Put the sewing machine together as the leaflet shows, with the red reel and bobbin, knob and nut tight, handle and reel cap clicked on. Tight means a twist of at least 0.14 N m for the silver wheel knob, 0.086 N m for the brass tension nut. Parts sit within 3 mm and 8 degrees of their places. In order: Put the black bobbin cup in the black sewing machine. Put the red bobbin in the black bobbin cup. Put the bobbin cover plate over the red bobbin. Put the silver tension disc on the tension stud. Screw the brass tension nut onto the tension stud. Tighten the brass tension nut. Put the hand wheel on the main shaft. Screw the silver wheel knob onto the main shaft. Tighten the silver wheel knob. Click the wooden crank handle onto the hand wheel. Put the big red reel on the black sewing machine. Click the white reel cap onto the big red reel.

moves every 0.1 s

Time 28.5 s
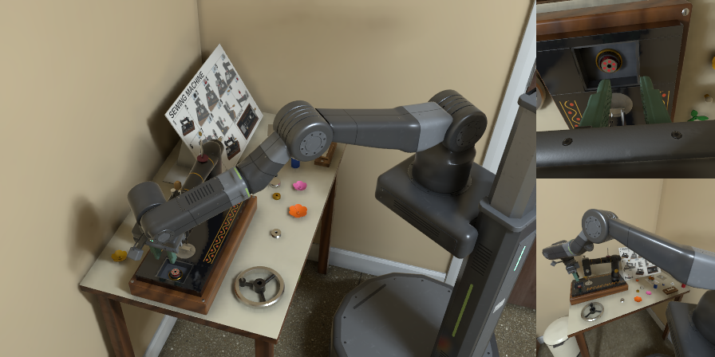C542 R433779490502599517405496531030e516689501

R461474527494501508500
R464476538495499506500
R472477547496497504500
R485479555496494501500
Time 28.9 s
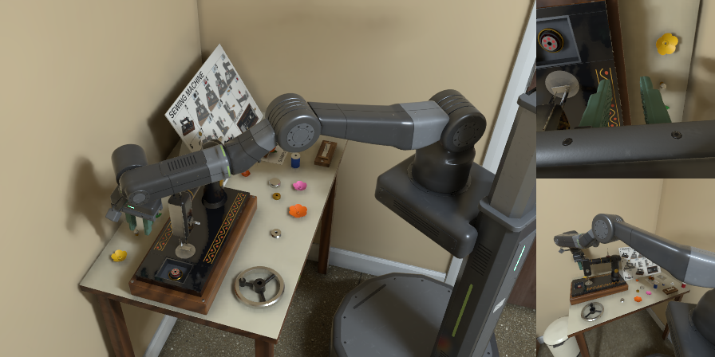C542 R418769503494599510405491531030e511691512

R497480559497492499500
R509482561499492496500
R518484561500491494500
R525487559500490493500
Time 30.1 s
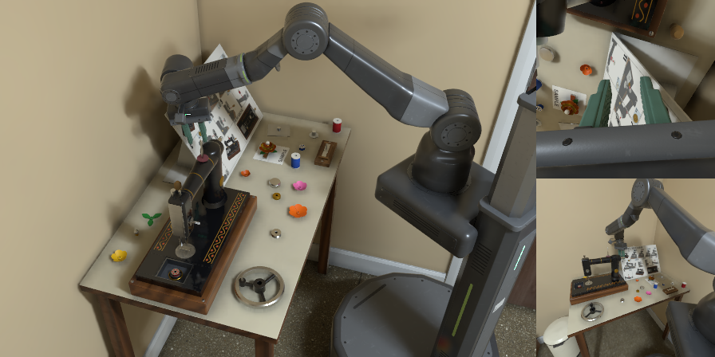C542 R450759582514599507401514496030e520658554

R539514551500499500500
R538516551501499502500
R538518550501500503500
R538519549501501503500
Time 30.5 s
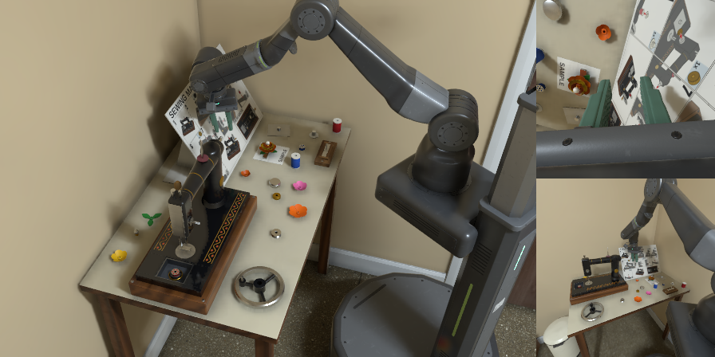C542 R467767605512599507401512496030e526653567

R539520549502502503500
R539520549502502503500
R539520548502502503500
R539521548502502503500
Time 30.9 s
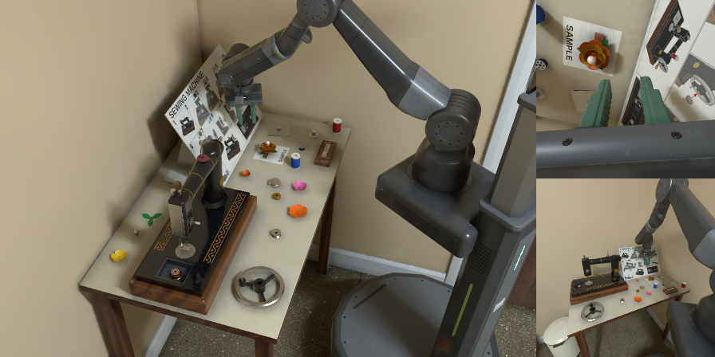C542 R484776627508599509400508499030e531653580

R539521548502502504500
R538521547503502504500
R536520544503503503500
R529519535502502503500
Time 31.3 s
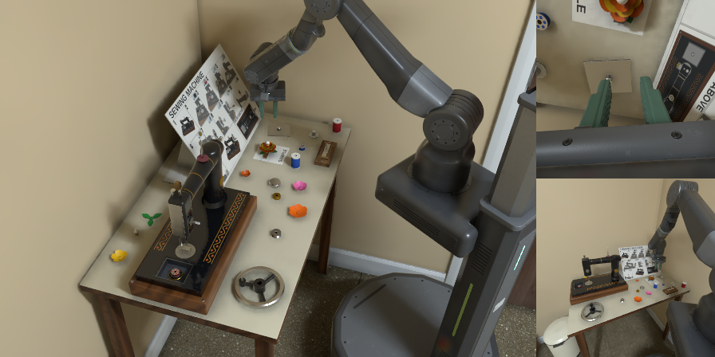C542 R500786647503599512400502502030e536657595

R522516526502502503500
R513511515
R507507507
R502504502
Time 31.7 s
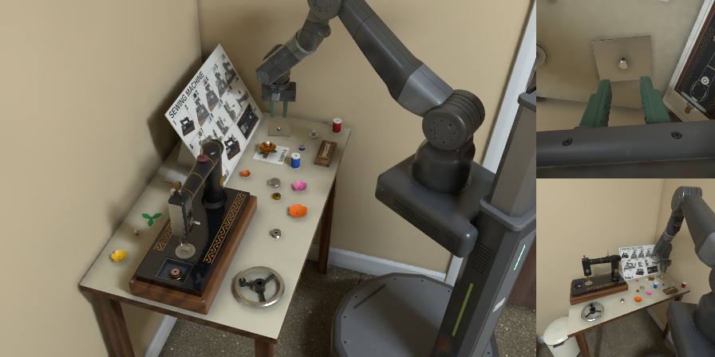C542 R506792655500599513400500504030e539660602

hold
hold
R501498500
R501499500
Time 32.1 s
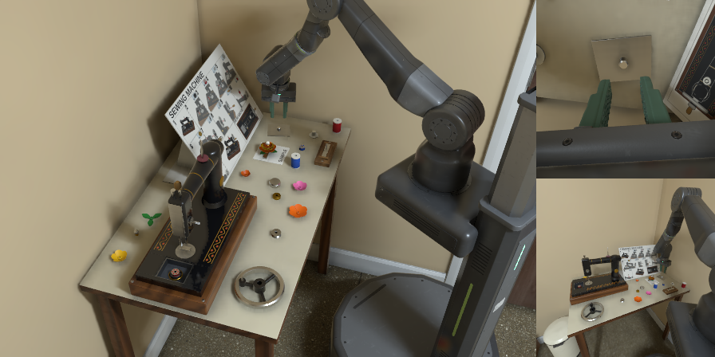C542 R506792655500599513400500504030e538660602

R501502499
R501506499
R502511499500499500500
R502516499
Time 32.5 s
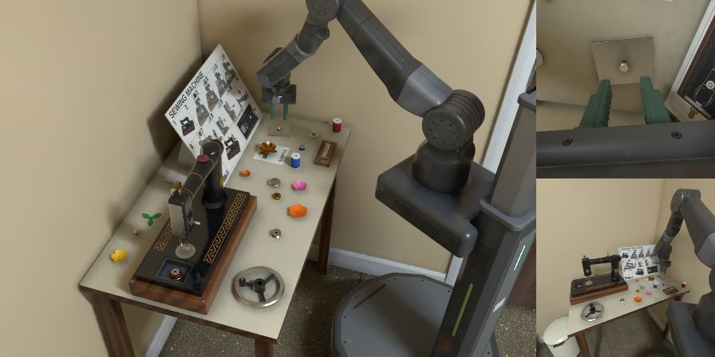C542 R507795655500599513400500504030e538662603

R501519499
R501520499501499501500
R501517498
R501512499500500500500
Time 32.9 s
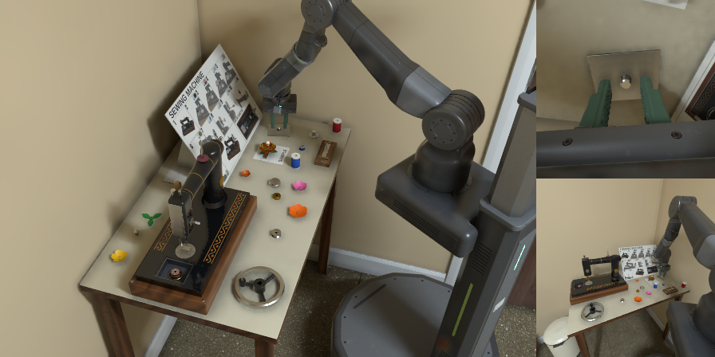C542 R507804655500599514400499502030e535668604

R501507500
R501503500
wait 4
R501499499
hold
